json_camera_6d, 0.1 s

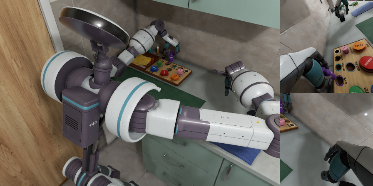R 534 -18 1331, 5 75 66, 52 -58 62, 40, tips 21 28 153, 30 88 154, 6 88 155. L 245 -297 1694, 6 71 71, -97 -14 22, 21, tips 21 -33 153, 30 -78 154, 6 -72 155. Base. Camera 1004, -5 -75 -66
{"right": {"position": [0.534, -0.018, 1.331], "rotation": [-0.851, -0.316, 0.421, 0.524, -0.580, 0.624], "gripper": 0.040, "thumb": [0.021, 0.028, 0.153], "index": [0.030, 0.088, 0.154], "middle": [0.006, 0.088, 0.155]}, "left": {"position": [0.245, -0.297, 1.694], "rotation": [-0.254, 0.696, -0.672, -0.965, -0.136, 0.224], "gripper": 0.021, "thumb": [0.021, -0.033, 0.153], "index": [0.030, -0.078, 0.154], "middle": [0.006, -0.072, 0.155]}, "base": [0.000, 0.000, 0.000]}

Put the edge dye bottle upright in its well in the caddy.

{"right": {"position": [0.535, -0.018, 1.331], "rotation": [-0.850, -0.315, 0.421, 0.524, -0.579, 0.624], "gripper": 0.040, "thumb": [0.021, 0.028, 0.153], "index": [0.030, 0.088, 0.154], "middle": [0.006, 0.088, 0.155]}, "left": {"position": [0.227, -0.289, 1.689], "rotation": [-0.207, 0.690, -0.694, -0.976, -0.098, 0.193], "gripper": 0.006, "thumb": [0.021, -0.041, 0.152], "index": [0.030, -0.074, 0.153], "middle": [0.006, -0.070, 0.153]}, "base": [0.000, 0.000, 0.000]}
